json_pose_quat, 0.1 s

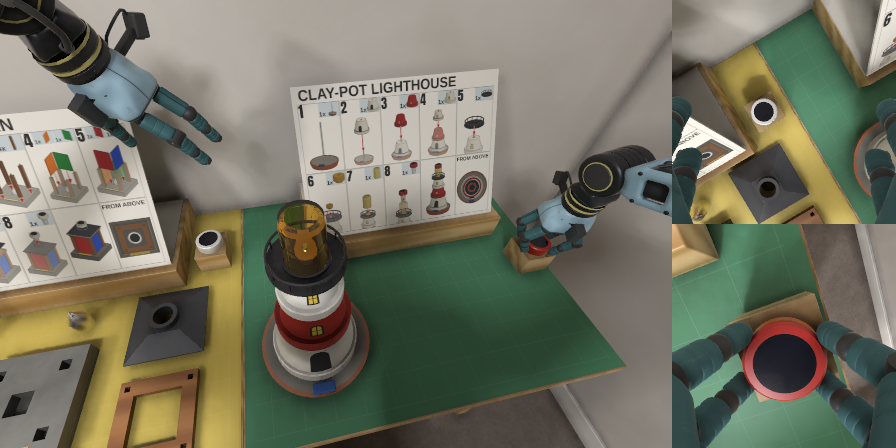R 535 -438 821, 19 -3 -98, -16 -99 0, 38, tips 18 -26 132, 19 28 131, -19 28 132, -19 -27 131. L 531 226 1083, 40 -15 -91, -36 -93 0, 112, tips 18 64 131, 19 -64 131, -19 -64 131, -19 64 131. Base. Camera 132 -3 1331, 67 -2 -74, -3 -100 0
{"right": {"position": [0.535, -0.438, 0.821], "rotation": [0.007, 0.992, -0.078, 0.095], "gripper": 0.038, "thumb": [0.018, -0.026, 0.132], "index": [0.019, 0.028, 0.131], "middle": [-0.019, 0.028, 0.132], "ring": [-0.019, -0.027, 0.131]}, "left": {"position": [0.531, 0.226, 1.083], "rotation": [0.040, 0.960, -0.178, 0.214], "gripper": 0.112, "thumb": [0.018, 0.064, 0.131], "index": [0.019, -0.064, 0.131], "middle": [-0.019, -0.064, 0.131], "ring": [-0.019, 0.064, 0.131]}, "base": [0.000, 0.000, 0.000]}

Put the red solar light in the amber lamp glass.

{"right": {"rotation": [0.006, 0.993, -0.072, 0.095], "gripper": 0.021, "thumb": [0.018, -0.012, 0.127], "index": [0.019, 0.006, 0.123], "middle": [-0.019, 0.006, 0.124], "ring": [-0.019, -0.007, 0.124]}, "left": {"position": [0.532, 0.226, 1.083], "index": [0.019, -0.065, 0.131], "middle": [-0.019, -0.065, 0.131]}}
